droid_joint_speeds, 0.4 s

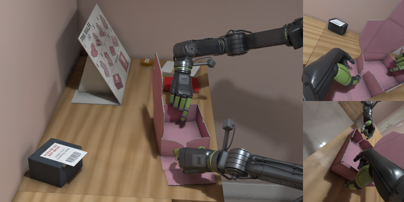R joints 60 37 -58 86 93 -67 -55, 524 -101 46, 15 8 -99, 1 100 8, 48, tips 15 4 124, 15 89 125, 6 44 76, -10 40 66, -21 39 59. L joints 45 57 -59 96 102 -21 31, 540 158 58, 3 -86 -50, -100 -3 -1, 25, tips 15 -19 124, 15 -74 126, 7 -43 74, -10 -40 66, -21 -39 59. Torso joints 352. Base. Camera 748 1318 872, -7 -87 -48, -100 7 3

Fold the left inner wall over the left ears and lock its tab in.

[0.04, -0.04, -0.05, 0.00, -0.08, -0.03, 0.07, 0.50, 0.000, 0.000, 0.000, 0.000, 0.000, 0.000, 0.000, 0.000, 0.000, 0.000, 0.000, 0.000, 0.000, 0.000, 0.000, -0.02, -0.02, 0.00, -0.01, -0.01, 0.02, -0.02, 0.74, 0.000, 0.000, 0.000, 0.000, 0.000, 0.000, 0.000, 0.000, 0.000, 0.000, 0.000, 0.000, 0.000, 0.000, 0.000, 0.000, 0.000, 0.000, 0.000]
